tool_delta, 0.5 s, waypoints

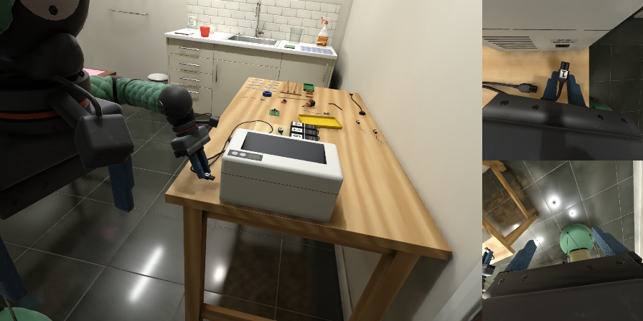R -138 212 193, 0 100 0, -40 0 -92, 110. L -66 445 666, 40 90 -18, -42 0 -91, 19. Base. Camera 493, 5 51 86, 100 -9 0

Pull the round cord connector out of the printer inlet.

R499500500 L484498502482500537481 B500500500
